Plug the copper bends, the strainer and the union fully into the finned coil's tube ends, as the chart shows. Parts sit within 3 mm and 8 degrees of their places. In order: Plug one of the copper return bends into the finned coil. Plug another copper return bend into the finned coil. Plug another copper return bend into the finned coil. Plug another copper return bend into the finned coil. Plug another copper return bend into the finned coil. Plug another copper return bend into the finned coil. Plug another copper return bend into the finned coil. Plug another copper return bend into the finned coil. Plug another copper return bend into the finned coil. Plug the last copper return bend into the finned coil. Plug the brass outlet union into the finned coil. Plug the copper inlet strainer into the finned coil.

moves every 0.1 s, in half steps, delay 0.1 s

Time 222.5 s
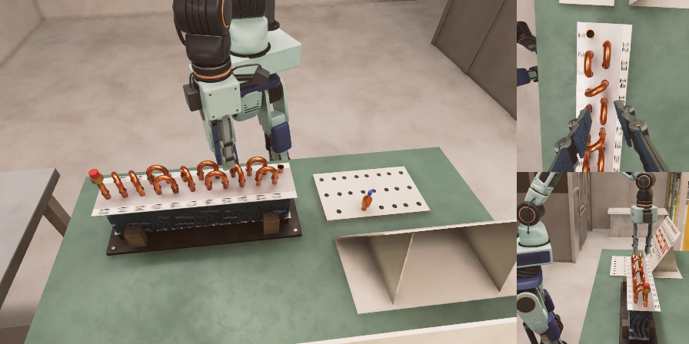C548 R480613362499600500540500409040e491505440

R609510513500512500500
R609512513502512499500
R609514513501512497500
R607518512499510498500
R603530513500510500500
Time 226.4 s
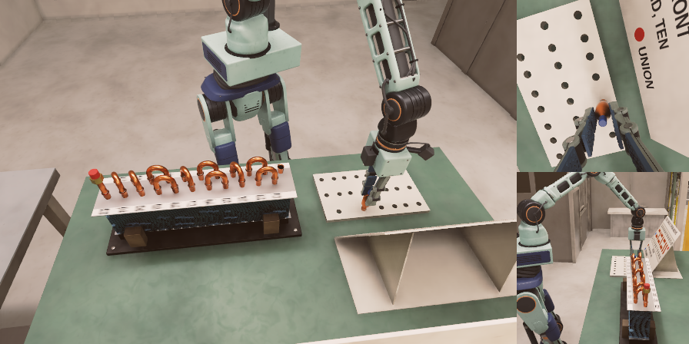C548 R567661373500600500511500401023e537534432

R485440499
R461428499
R436422500
R422424501
R419428500
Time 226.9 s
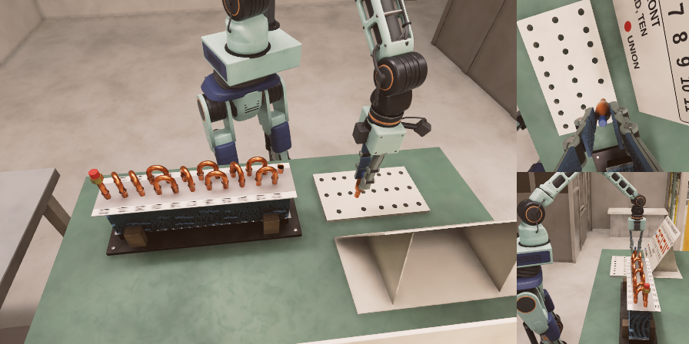C548 R557643372500600500511500401023e530522437

R419426500
R419426500
R416426499
R416428499
R415432500
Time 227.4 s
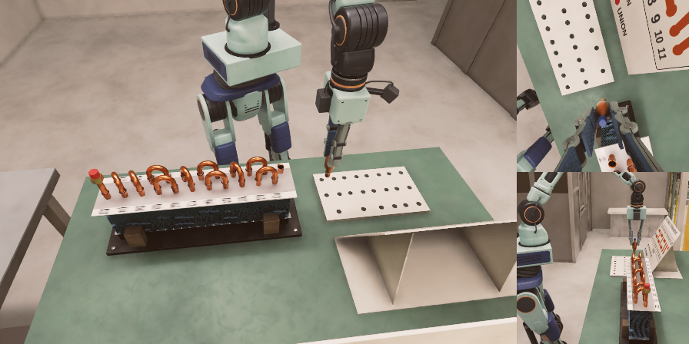C548 R534623373500600500511500401023e516508444

R413440500
R413460500
R416482499
R438502500
R464516501500500500500
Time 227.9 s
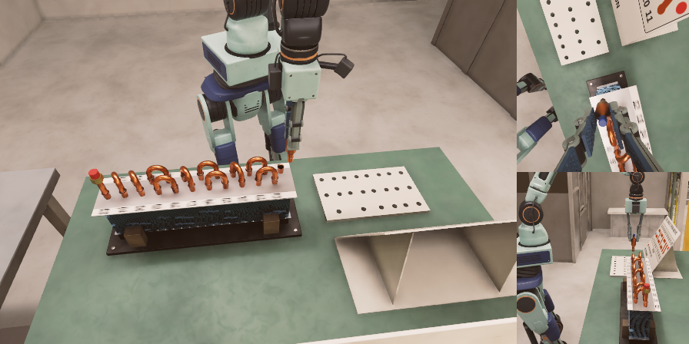C548 R511611373500600500511500401023e504501450

R485514501
R497504499
hold
hold
R500502500501500502490
